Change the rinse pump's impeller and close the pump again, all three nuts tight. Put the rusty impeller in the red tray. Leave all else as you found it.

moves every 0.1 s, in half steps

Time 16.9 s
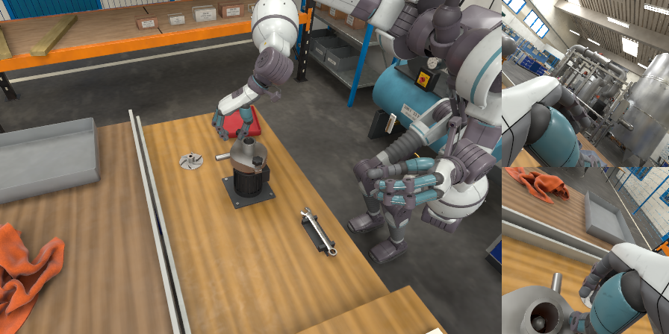C543 R489653460500600500400500498029t530535653i530585654m506585655e531561568 L570614369402517506511533594047t522476653i530409655m506409654e671714430

R520500526t495488502
R510500531t492490501
R496502531t491494500
R484502526t492499499
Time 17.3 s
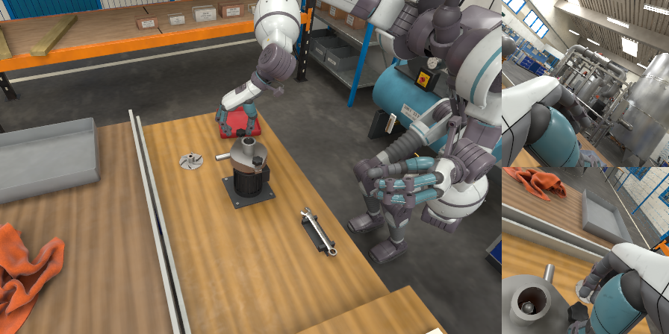C543 R490653466500600500400500498043t524522654i530585654m506585655e532560574 L570614370402517506511533594047t522476653i530409655m506409654e671714430

R478502518t493503499
R474500508t495506499
R470500497t498507499e498502493
R472500486t501508500e498498482
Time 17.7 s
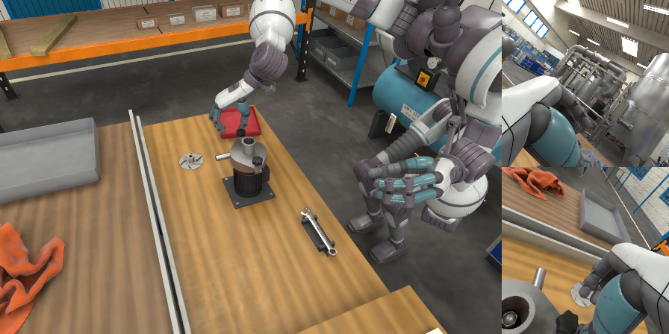C543 R485653467500600500400500498040t515524653i530585654m506585655e532561575 L569614370402517506511533594047t522476653i530409655m506409654e671714430

R482500475t504508500
R490500469t506508500
R502502464t510506500
R515502465t512501501
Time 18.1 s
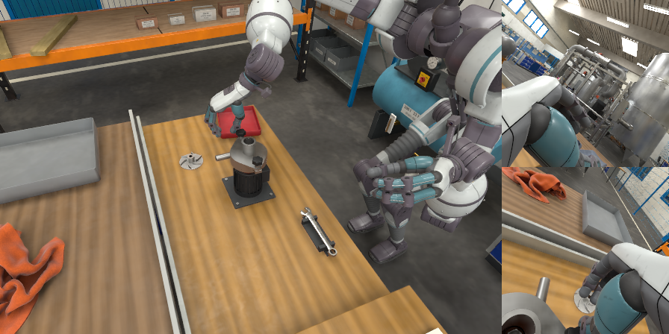C543 R483653462500600500400500497024t515540651i530585654m506585655e531561571 L569614370402517506511533594047t522476653i530409655m506409654e671714431

R527502473t512495502
R536504484t510489503
R538504499t505486503e504488496
R536502511t500485502e505488507
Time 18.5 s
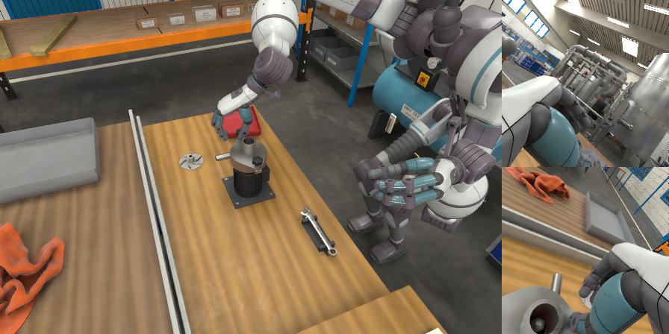C543 R488653459500600500400500498028t529536653i530585654m506585655e531560568 L570614369402517506511533594047t522476653i530409655m506409654e671714430

R536498519t496488501e505490518
R534500522t494491501
R521502513t494498500
Rt496504500
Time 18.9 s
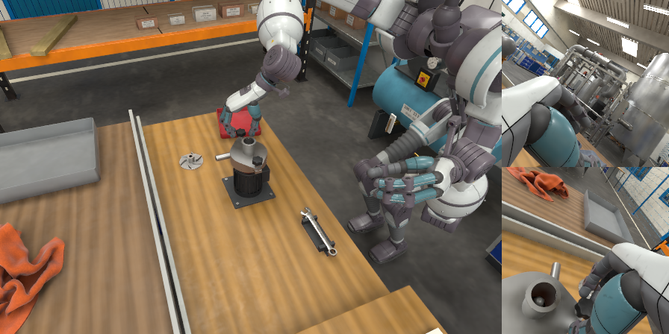C543 R494653463500600500400500498039t523525654i530585654m506585655e532559572 L570614370402517506511533594047t522476653i530409655m506409654e671714430

Rt497506499
hold
hold
hold
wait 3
